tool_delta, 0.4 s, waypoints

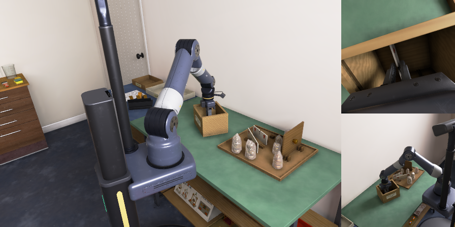R 165 720 1405, 1 100 0, 19 0 -98, 15. Base. Camera 782, -4 43 90, 100 9 0

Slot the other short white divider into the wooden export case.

R510512425500500528500
